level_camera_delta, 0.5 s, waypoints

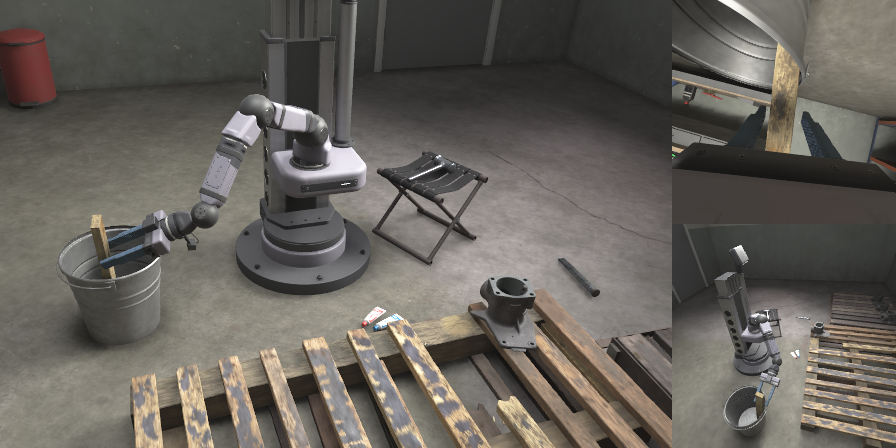R -554 891 1279, -91 38 -14, 20 12 -97, 66. Camera 1221, 2 52 85, 100 -4 0

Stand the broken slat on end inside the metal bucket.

R514494504500500500500
